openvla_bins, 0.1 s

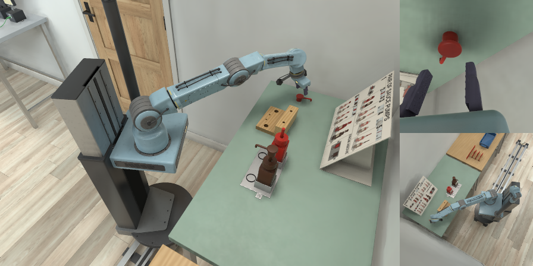R 508 -239 1389, 36 56 75, -37 -65 66, 53. Base. Camera 925, -4 -70 -72

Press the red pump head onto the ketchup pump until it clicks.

129 137 138 128 128 128 187 128 128 128
